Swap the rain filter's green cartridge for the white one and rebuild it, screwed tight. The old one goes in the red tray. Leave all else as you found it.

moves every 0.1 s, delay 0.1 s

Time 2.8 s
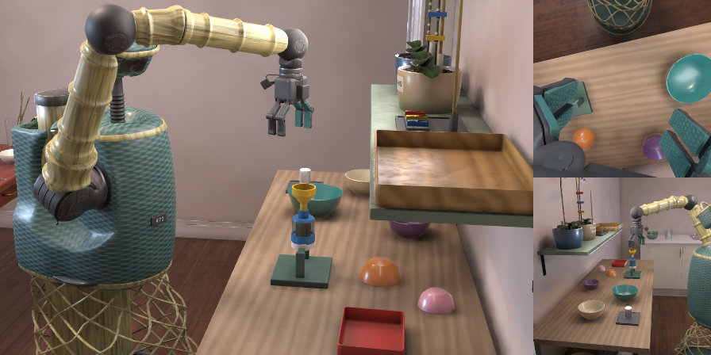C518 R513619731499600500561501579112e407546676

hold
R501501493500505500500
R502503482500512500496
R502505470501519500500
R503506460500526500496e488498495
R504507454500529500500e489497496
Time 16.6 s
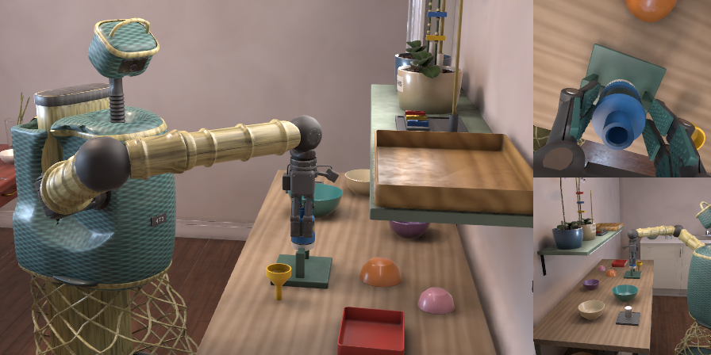C518 R518664670500600500478500403069e411607614

R500500500500551500500e497484507
R500499501500551500500
R500500501501552500500e497483508
R500499500500553500500e497483508
R500499500500554500500
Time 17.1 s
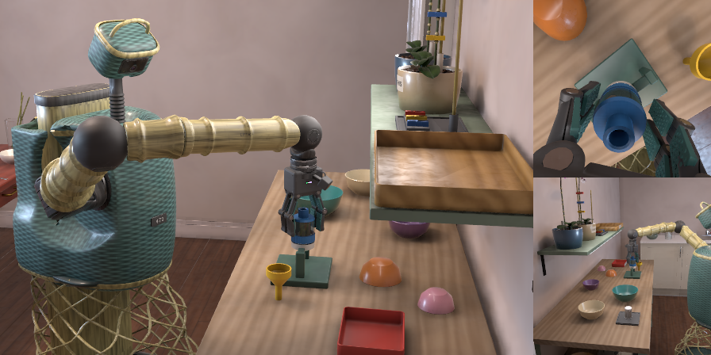C518 R518664670500600500407500464069e410598618

R501499501500553500500e497480511
R500499501500553500500
R500500500501554500500e497480513
R500499501501554500500
R500500501500553500500e498478516
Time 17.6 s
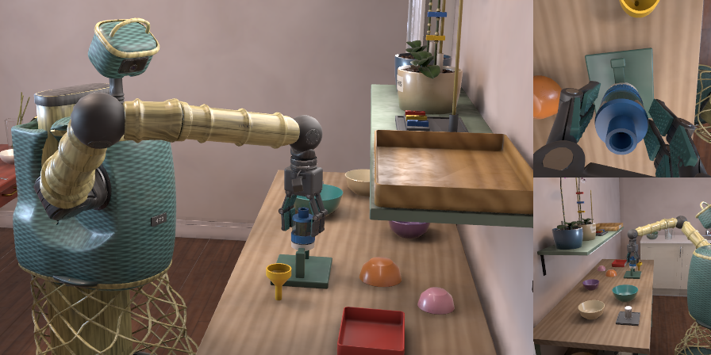C518 R518664670500600501428500569069e408584626

R500499501500554500500
R500499500500553500500e498478519
R500499500500553500500
R500500501500554500500e500477523
R500500501500554500500
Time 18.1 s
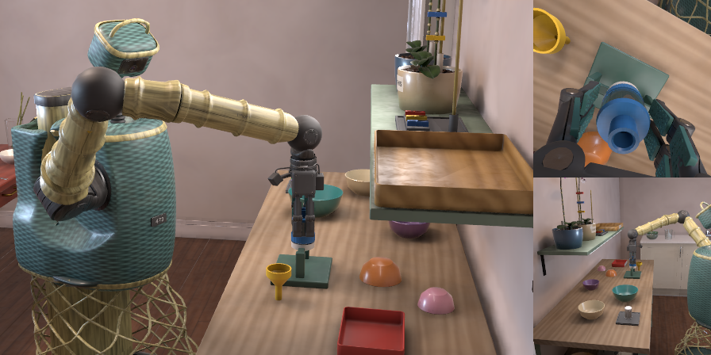C518 R518664670500600500512500599069e407574635

R500500501500553500500e501476527
R501499501500553500500
R500499501501553500500e502477531
R500500501501554500500
R500500500500553500500e505478536
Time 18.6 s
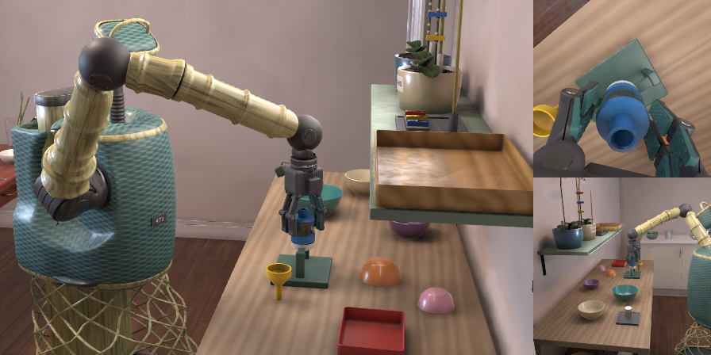C518 R518664670500600500591500541069e408561651

R500499501500553500500
R500500501500551500500e506482538
R500500500500533500500
R500500500500512500500
hold
